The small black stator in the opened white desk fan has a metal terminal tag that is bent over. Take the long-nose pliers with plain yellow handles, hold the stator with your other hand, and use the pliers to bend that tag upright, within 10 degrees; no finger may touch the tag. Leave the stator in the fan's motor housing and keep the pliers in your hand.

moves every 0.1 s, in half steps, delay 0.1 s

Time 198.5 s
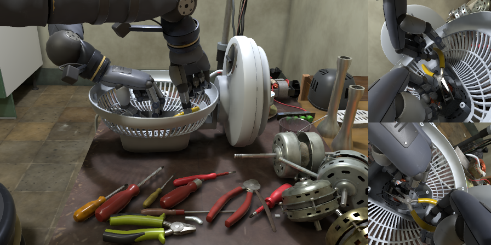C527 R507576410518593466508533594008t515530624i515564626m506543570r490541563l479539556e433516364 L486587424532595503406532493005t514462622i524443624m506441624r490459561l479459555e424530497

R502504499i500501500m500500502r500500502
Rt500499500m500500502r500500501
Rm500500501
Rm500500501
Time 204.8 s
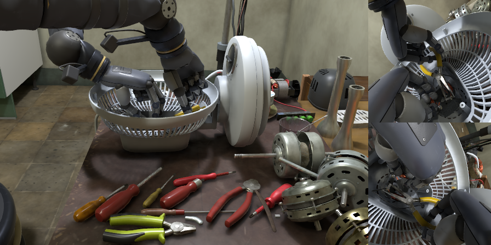C527 R508578411534587463513535593000t517536623i517557625m507545562r490543556l478542550e434515355 L486587424532595503406532493005t515462622i524443624m506441624r490459561l479459555e424530496

R506502498496500500500
hold
R505504496498500501500
hold
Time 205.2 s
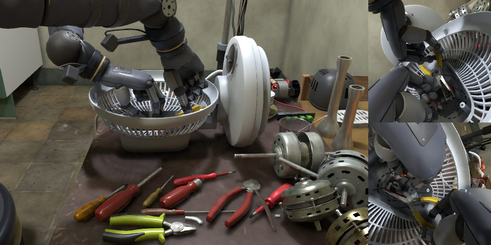C527 R508578411534586461513537592000t517536623i517557625m507545562r490543556l478542550e434515356 L486587424532595503406532493005t515462622i524443624m506441624r490459561l479459555e424530496

hold
hold
R506506498
R507508495498502501500
hold
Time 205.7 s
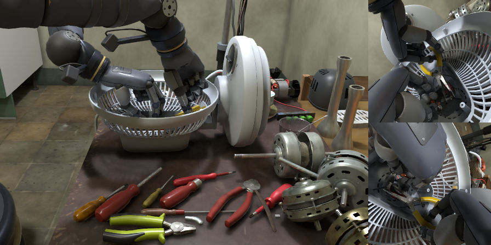C527 R508578411534586461513537592000t517536623i517557625m507545562r490543556l478542550e434515356 L486587424532595503406532493005t515462622i524443624m506441624r490459561l479459555e424530496

R507508495499502503500
R505506496499502503500i501486495
R502504499
Ri501490496
